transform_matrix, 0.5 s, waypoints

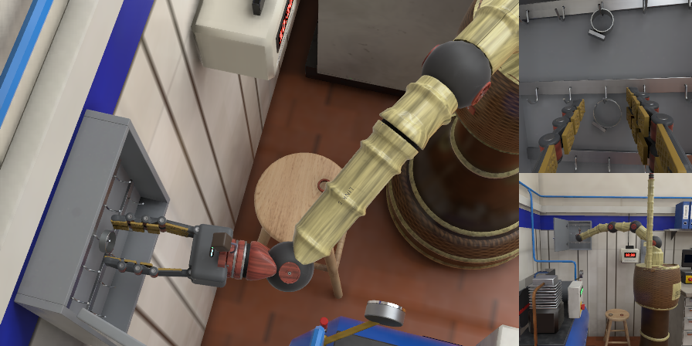R 1027 56 1384, 79 -60 12, -61 -79 0, 53. Camera 948 515 2594, -13 -34 -93, -86 50 -6
matrix: -0.099 -0.609 0.787 1.027 0.073 -0.793 -0.604 0.056 0.992 -0.002 0.123 1.384; gripper: 0.053

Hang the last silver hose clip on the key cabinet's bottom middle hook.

matrix: -0.064 -0.629 0.774 0.961 0.022 -0.777 -0.629 0.098 0.998 -0.023 0.064 1.386
